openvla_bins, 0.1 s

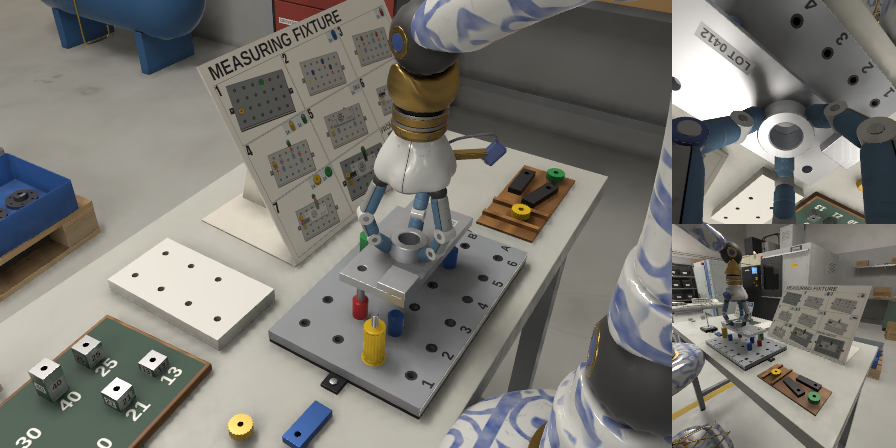R 88 19 774, 0 81 59, -39 54 -75, 37, tips 0 -25 145, 24 13 146, -23 14 145. Base. Camera 593, -1 -80 -60

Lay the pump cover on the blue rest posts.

128 129 129 128 129 128 39 128 128 128 128 128 128 128 128 128 128 128 128
